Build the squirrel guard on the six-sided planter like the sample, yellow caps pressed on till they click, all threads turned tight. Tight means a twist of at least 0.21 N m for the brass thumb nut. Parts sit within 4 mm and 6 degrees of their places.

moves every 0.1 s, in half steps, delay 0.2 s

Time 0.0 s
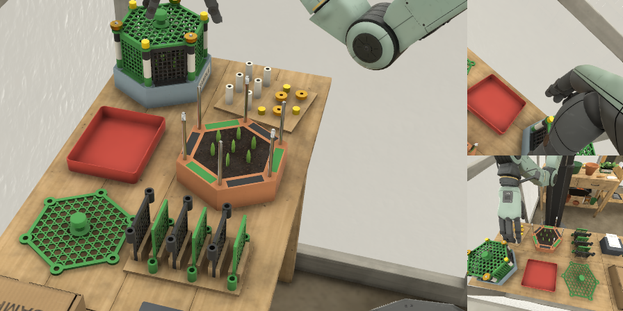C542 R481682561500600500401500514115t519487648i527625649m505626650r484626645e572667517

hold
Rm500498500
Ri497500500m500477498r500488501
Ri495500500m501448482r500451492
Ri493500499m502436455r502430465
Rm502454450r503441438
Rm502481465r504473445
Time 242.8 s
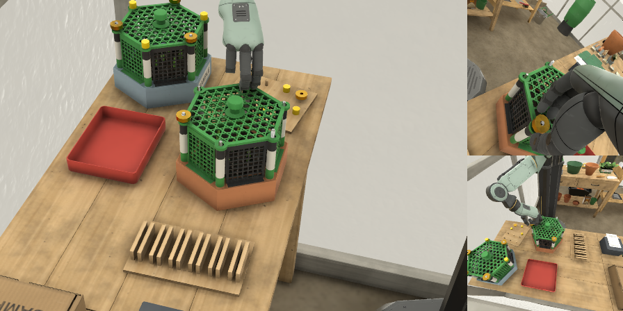C542 R514712549500600499510499401035t520529649i530583650m508583649r487548580e567627526

Rt500502500i500499500m500499500
R498502500t500505500i500496500m500496500
hold
Rt500504500i500496500m500496500
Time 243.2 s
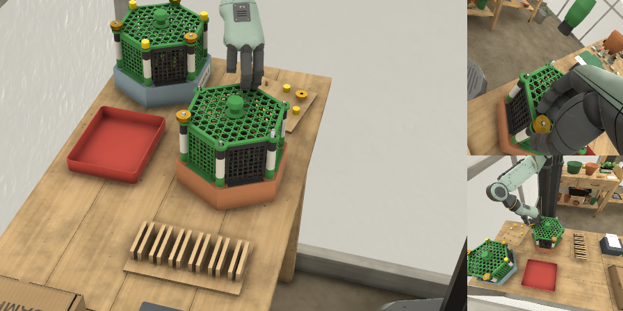C542 R515712550500600499510499400033t520530649i530582650m508583649r487548580e567628526

R502500498500502500500t500504500i500496500m500496500
R502500498498506500500t500499500i500496500m500496500
R500500500498518500500t500503499i500500499m500500499
R500500500500530500500t501510497i500498499m500498498r500501497
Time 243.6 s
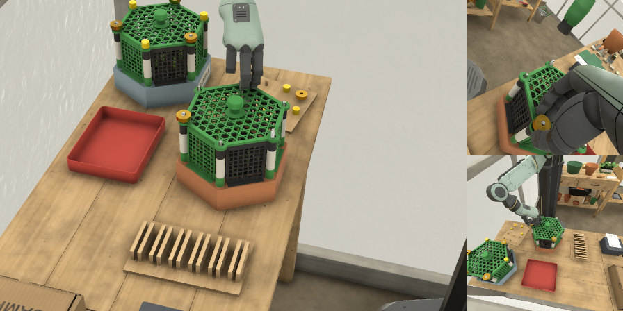C542 R515712549500600499508499400024t520534649i530577650m508577649r487548580e567628526

R502500500500542500500t501517495i499495498m500495497r500500496
R502500498500550500500t502522493i499490497m500491497
R502500498500556500500t503523493i498489497m499491497r500500497
R502498498500562500500m499490497r500500497
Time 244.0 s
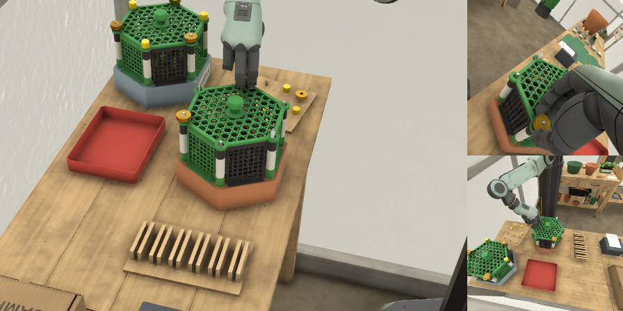C542 R515712550500600498482498402021t519536648i531576649m508576648r487548577e574636524

R502498498500568502500t504522493r500500497
R502500498500574502500t504521493m500492497r500501497
R500500498500578500500t504519494i499491497m500493497r500501497
R500500498500582500500t504517495i499492498m500493498r500501497
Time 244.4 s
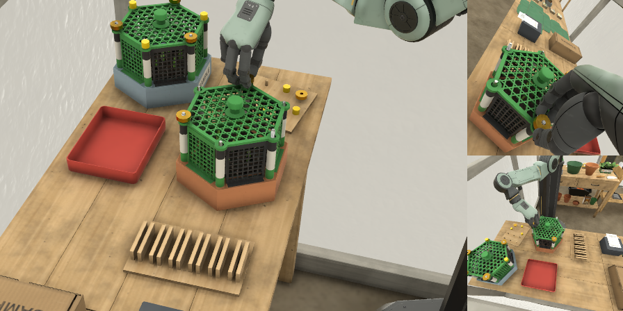C542 R515712550499600499438499422019t519537648i530576649m507575648r487548573e587651516

R502500498500582502500m500494498r500501497
R501500496500578502500t503516496
R499500496500574502500t503515496i499493498r500501498
R500500498502570500500t503514496m500494498r500502499
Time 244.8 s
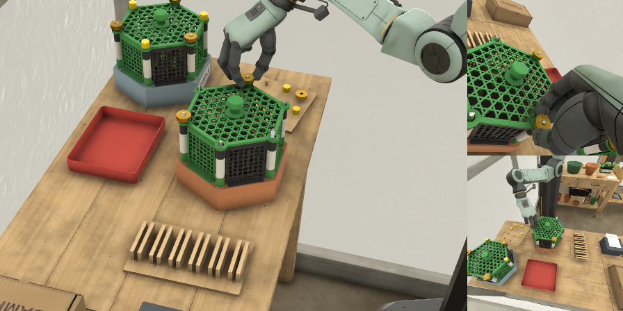C542 R515712550499600499404498472019t519537648i531576649m507575649r487550569e600663503

R500500498502566500500t503513496m500495498
R499500496502564500500
R500500498502562500500t503512497i499494498
R500500498502560500500
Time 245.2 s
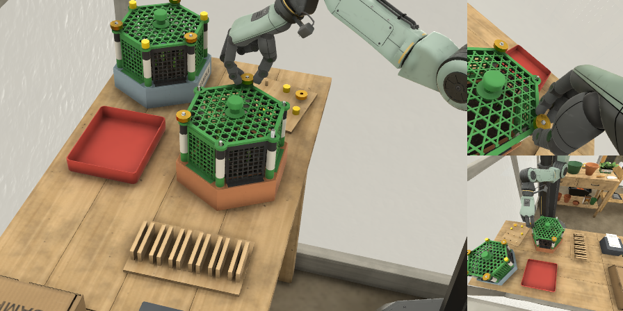C542 R515712549499600500403499524020t519537648i531576649m507576649r487552568e608669491

R500500498500558500500
R500500498500558500500
R498500498502560500500
R498500498502560500500
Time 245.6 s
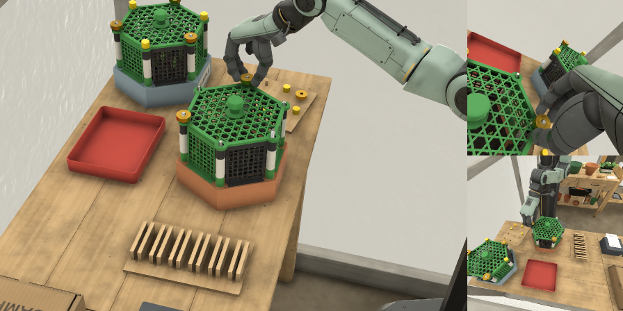C542 R515712549498600500424499565020t519537648i531576649m507576649r487552568e611670484

R498500498502560500500
R498500498502562498500
R498500498500566498500
R498500498500570498500i498492498
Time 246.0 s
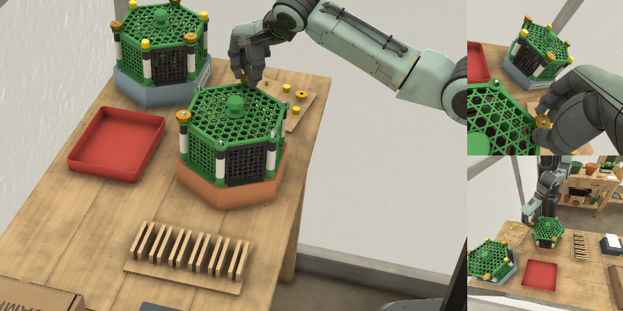C542 R515712549498600501461498592020t520537648i531576649m507576649r487552568e608670482

R498500500500576498500
R498500500500580498500
R498500500500582498500
R498500500500582498500
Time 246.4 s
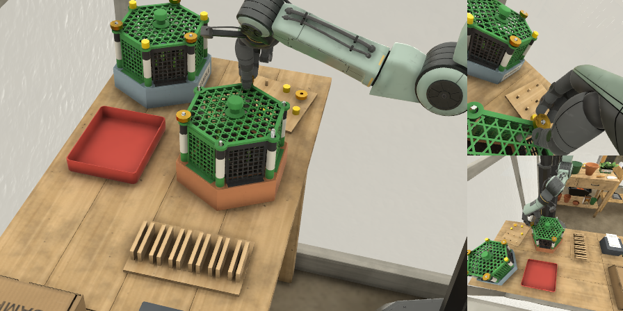C542 R515712549499600501516499599020t520537648i531576650m507575649r487552568e596666484

R500500500500580498500
R500498500498570498500
R500498500498554498500
R500498500500532498500
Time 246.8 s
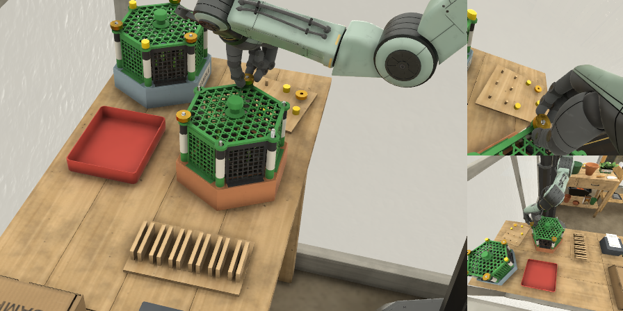C542 R514712549500600502570499571020t520537648i531576650m507575648r487552568e578656490

R502498500500512498500
hold
hold
Rt500509497i499495498m500497499
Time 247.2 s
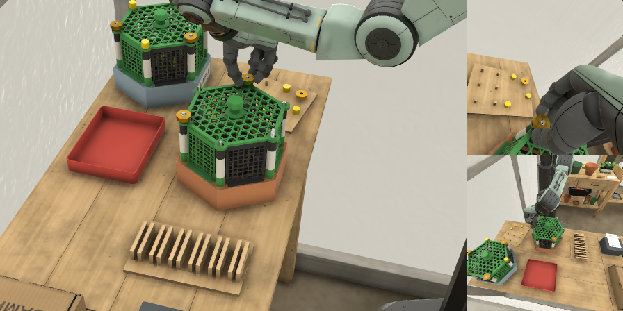C542 R514712549502600501583498555020t521537648i531576650m507575648r487552568e570649495

R502500500500498500500t500503500i500498500m500499500
R502498500500488500500t500499500i500501500m500501500
R500498498500474500500
R500498498500452500500i500501500m500501500
R500498500500430500500t500499500i500501500m500501500
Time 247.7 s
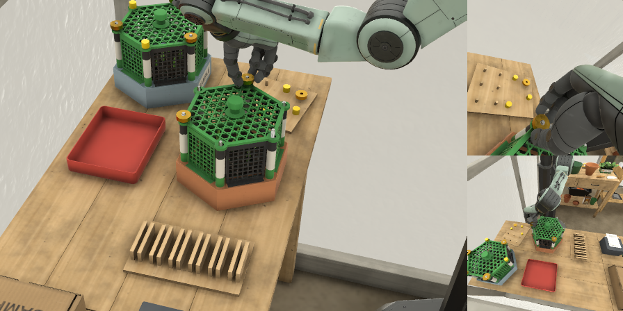C542 R514712549502600501580498561023t521535649i531577650m507576649r487552568e571650494

R502498500500420502500t500497500i500503500m500503500
R502500498500418502500t499495500i500505500m500506500r500498503
R502500498502420500500m501506501r500499506
R500500500502422502500m501503501r500499506
